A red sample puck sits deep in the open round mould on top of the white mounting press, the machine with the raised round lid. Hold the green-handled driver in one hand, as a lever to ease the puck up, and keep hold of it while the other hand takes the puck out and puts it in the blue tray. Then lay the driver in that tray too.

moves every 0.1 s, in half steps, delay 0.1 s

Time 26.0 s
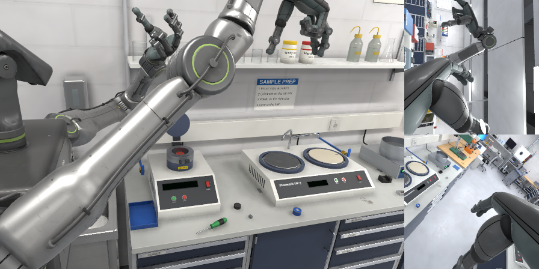C522 R560518447500600499596500529114t518487647i528624648m508625649r488548579l475547571e500524390 L473503473471423443414494551088t518498648i528394649m508391649r488452579l475454572e421601559

L589528573462484533500t500495500i500504500m500505500
L576530564467486529500t500496500i500503500m500505500
L560528553473488523500t500497500m500504500
L544524541480490518500t500496500
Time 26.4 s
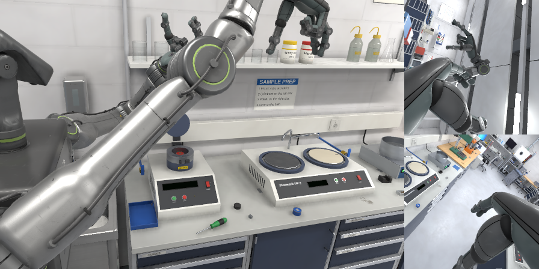C522 R560518447500600499596500529114t518487647i528624648m508625649r488548579l475547571e500524390 L487507485488410457412489546075t518491648i528400649m508399649r488452579l475454572e422610558

L525516526i500502500l500500499
Lt500501500i500501500
L502500504497498504500t499500500
Lt499499500
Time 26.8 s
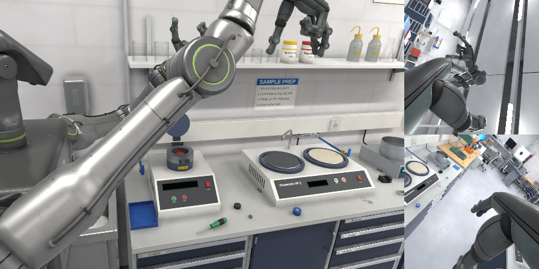C522 R560518447500600499596500529114t518487647i528624648m508625649r488548579l475547571e500524390 L491510489494408462411488544072t518490648i528401649m508400649r488452579l474454571e421612558

hold
Lt500499500
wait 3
L496498495
L495498494
L492496493
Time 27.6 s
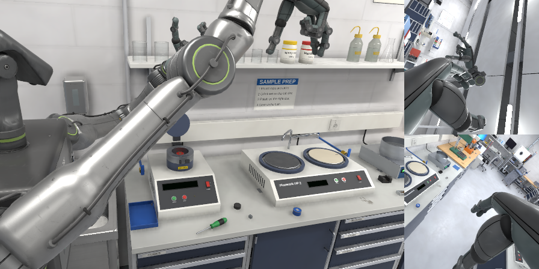C522 R560518447500600499596500529114t518487647i528624648m508625649r488548579l475547571e500524390 L491509489495408462411487544070t518489648i528401649m508400649r488452579l474454571e421612558

hold
hold
hold
hold
L511502515493494503500t500499500i500502500m500502500
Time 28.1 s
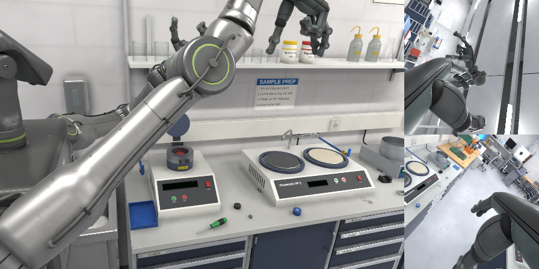C522 R560518447500600499596500529114t518487647i528624648m508625649r488548579l475547571e500524390 L491509488495408462411487544070t518489648i528401649m508400649r488452579l474454571e421612558

L528506536484488508500t500495500i500505500m500506500
L548518566474480515500t500492500m500505500
L563530588466474518500t500496500i500505500m500505500
L570544602462470522500t500496500i500505500m500505500
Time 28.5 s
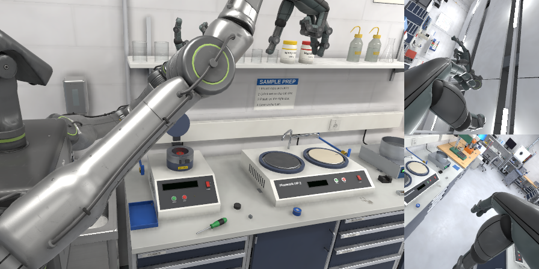C522 R560518447500600499596500529114t518487647i528624648m508625649r488548579l475547571e500524390 L496511495501405470409487539060t518483648i528405649m508405649r488452579l474454571e421615557

L571556608460468523500t500496500
L567568610461468525500i500503500m500503500
L564578609462470527500i500502500
L559588607462472527500t501492499i500505499m500505499r500499497l501500498
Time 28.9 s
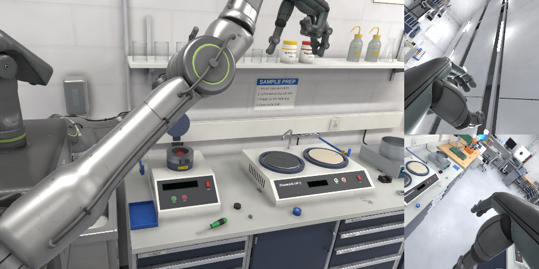C522 R560518447500600499596500529114t518487647i528624648m508625649r488548579l475547571e500524390 L508519513515402491405483527051t518479648i528410649m508410649r488452579l474454571e420623555

L555594603462472527500t500499500i500501500m500501500r500499500l501500500
L548600597464472526500i500499500m500499500r500500501
L543604592465474525500
L535602581469476523500
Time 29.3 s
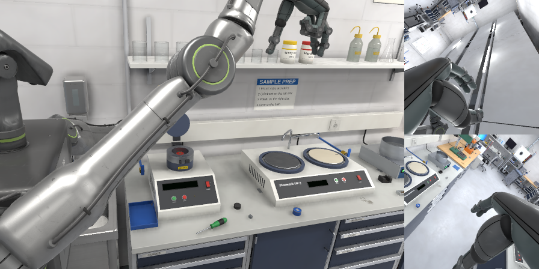C522 R560518447500600499596500529114t518487647i528624648m508625649r488548579l475547571e500524390 L517534530528405513405474518048t518477648i528411649m508411649r488452579l475454571e419631552

L529596571473480522500
L520584557478484519500
L515570546481486516500
L509546529487490510500
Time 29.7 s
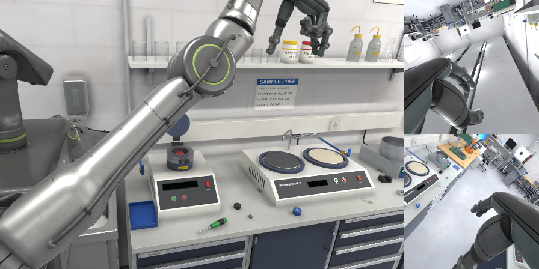C522 R560518447500600499596500529114t518487647i528624648m508625649r488548579l475547571e500524390 L522549542536411529407466512049t518478648i528411649m508410649r488452579l475454571e417638550

hold
L502508504
hold
hold
